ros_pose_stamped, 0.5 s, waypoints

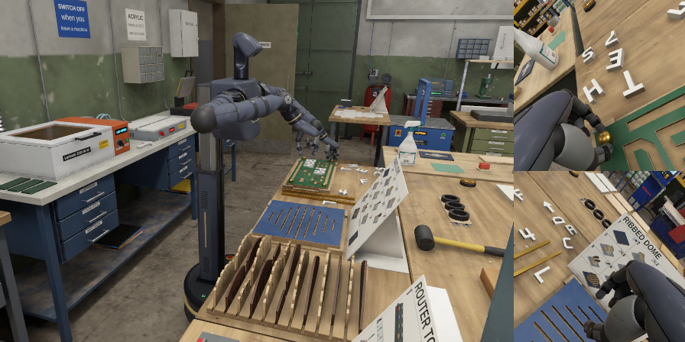R 426 -290 272, 0 0 -100, 96 29 0, 19, tips 15 23 125, 15 71 125, 6 44 74, -10 40 66, -21 39 59. L 471 431 40, 4 1 -100, -99 -11 -4, 7, tips 15 -30 124, 16 -62 126, 6 -43 72, -10 -40 64, -21 -39 58. Base. Camera 620 -1650 653, -27 91 -32, 96 29 2
right_pose: {position: {x: 0.4262, y: -0.2899, z: 0.2715}, orientation: {x: 0.594, y: 0.805, z: 0.000, w: 0.001}}
right_gripper: {position: 0.0194}
right_thumb: {thumb_x: 0.0145, thumb_y: 0.0229, thumb_z: 0.1246}
right_index: {index_x: 0.0149, index_y: 0.0709, index_z: 0.1253}
right_middle: {middle_x: 0.0064, middle_y: 0.0437, middle_z: 0.0739}
right_ring: {ring_x: -0.0100, ring_y: 0.0403, ring_z: 0.0658}
right_little: {little_x: -0.0213, little_y: 0.0391, little_z: 0.0594}
left_pose: {position: {x: 0.4711, y: 0.4310, z: 0.0396}, orientation: {x: -0.745, y: 0.667, z: -0.012, w: 0.016}}
left_gripper: {position: 0.0073}
left_thumb: {thumb_x: 0.0154, thumb_y: -0.0304, thumb_z: 0.1240}
left_index: {index_x: 0.0161, index_y: -0.0618, index_z: 0.1255}
left_middle: {middle_x: 0.0059, middle_y: -0.0435, middle_z: 0.0722}
left_ring: {ring_x: -0.0095, ring_y: -0.0401, ring_z: 0.0640}
left_little: {little_x: -0.0209, little_y: -0.0393, little_z: 0.0576}
base: {forward: 0.0000, left: 0.0000, turn_left: 0.000}

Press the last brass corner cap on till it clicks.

right_pose: {position: {x: 0.4261, y: -0.2901, z: 0.2716}, orientation: {x: 0.594, y: 0.805, z: 0.000, w: 0.001}}
right_gripper: {position: 0.0196}
right_thumb: {thumb_x: 0.0147, thumb_y: 0.0223, thumb_z: 0.1238}
right_index: {index_x: 0.0148, index_y: 0.0705, index_z: 0.1252}
right_middle: {middle_x: 0.0063, middle_y: 0.0440, middle_z: 0.0736}
right_ring: {ring_x: -0.0102, ring_y: 0.0400, ring_z: 0.0656}
right_little: {little_x: -0.0208, little_y: 0.0392, little_z: 0.0591}
left_pose: {position: {x: 0.4712, y: 0.4312, z: 0.0428}, orientation: {x: -0.745, y: 0.667, z: -0.013, w: 0.016}}
left_gripper: {position: 0.0000}
left_thumb: {thumb_x: 0.0162, thumb_y: -0.0406, thumb_z: 0.1210}
left_index: {index_x: 0.0175, index_y: -0.0509, index_z: 0.1218}
left_middle: {middle_x: 0.0060, middle_y: -0.0436, middle_z: 0.0665}
left_ring: {ring_x: -0.0095, ring_y: -0.0400, ring_z: 0.0597}
left_little: {little_x: -0.0207, little_y: -0.0393, little_z: 0.0540}
